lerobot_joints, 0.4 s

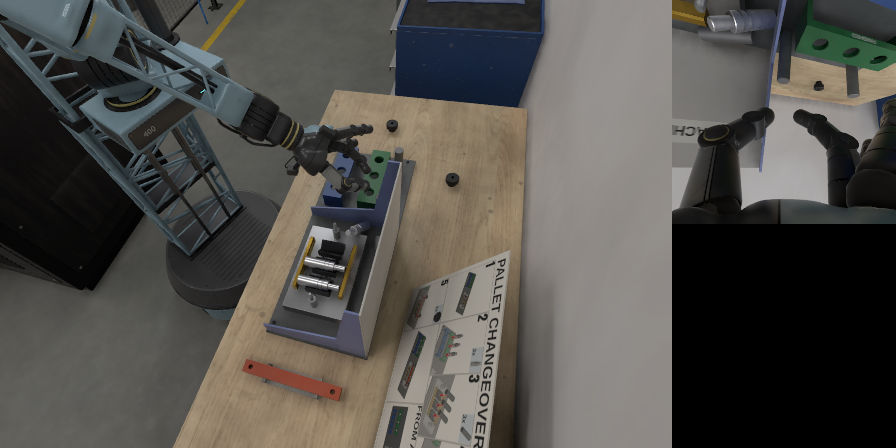R joints 39 42 51 133 6 -25 -139, 703 148 178, 65 39 -65, -53 84 -3, 25, tips 0 -25 176, 30 124 157, 0 23 179, -30 124 158. Torso joints 559. Camera 1067 -305 849, -41 38 -83, 79 61 -11
{"j1.pos": 38.5, "j2.pos": 42.5, "j3.pos": 51.2, "j4.pos": 132.8, "j5.pos": 6.5, "j6.pos": -25.4, "j7.pos": -138.5, "grip.pos": 16, "thumb_x.pos": 0.0, "thumb_y.pos": -25.3, "thumb_z.pos": 175.7, "index_x.pos": 30.3, "index_y.pos": 124.2, "index_z.pos": 157.0, "middle_x.pos": 0.0, "middle_y.pos": 23.1, "middle_z.pos": 178.7, "ring_x.pos": -30.3, "ring_y.pos": 123.9, "ring_z.pos": 157.5, "t1.pos": 558.8}

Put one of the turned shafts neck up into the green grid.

{"j1.pos": 38.9, "j2.pos": 40.6, "j3.pos": 47.3, "j4.pos": 120.3, "j5.pos": 0.7, "j6.pos": 7.7, "j7.pos": -143.4, "grip.pos": 15, "thumb_x.pos": 0.0, "thumb_y.pos": -24.3, "thumb_z.pos": 175.7, "index_x.pos": 30.3, "index_y.pos": 124.3, "index_z.pos": 156.9, "middle_x.pos": 0.0, "middle_y.pos": 21.8, "middle_z.pos": 177.9, "ring_x.pos": -30.3, "ring_y.pos": 124.4, "ring_z.pos": 157.4, "t1.pos": 558.9}
